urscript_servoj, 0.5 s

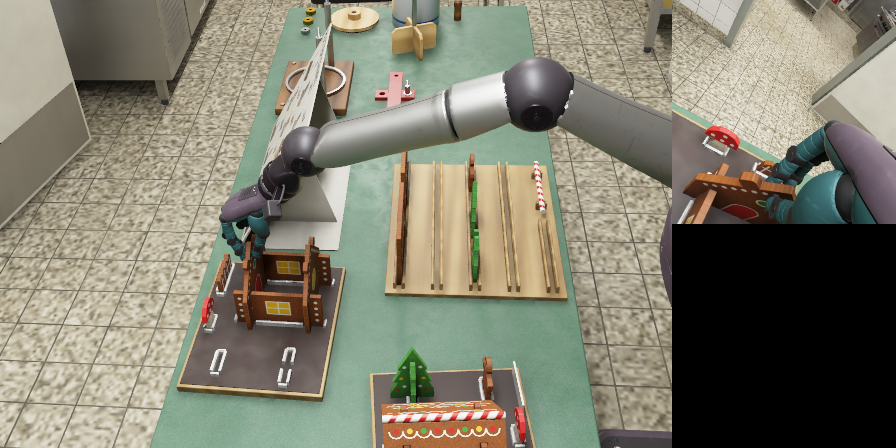R joints 1 65 -8 46 6 32 3, 822 -40 136, 1 0 -100, 99 -14 1, 3, tips 15 35 124, 24 52 125, 7 54 125, -10 43 56, -22 42 51. Torso joints 752. Base. Camera 521 968 1058, 11 -76 -64, -99 -10 -6
servoj([0.0092, 1.1341, -0.1336, 0.7970, 0.0993, 0.5634, 0.0453])
rq_move(246)
set_thumb([0.015, 0.035, 0.124])
set_index([0.024, 0.052, 0.125])
set_middle([0.007, 0.054, 0.125])
set_ring([-0.010, 0.043, 0.056])
set_little([-0.022, 0.042, 0.051])
set_torso([0.752])
set_base([0.000, 0.000, 0.0000])

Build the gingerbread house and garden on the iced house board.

servoj([0.0093, 1.1366, -0.1340, 0.7937, 0.0991, 0.5641, 0.0459])
rq_move(233)
set_thumb([0.015, 0.031, 0.125])
set_index([0.024, 0.055, 0.125])
set_middle([0.007, 0.057, 0.125])
set_ring([-0.011, 0.042, 0.056])
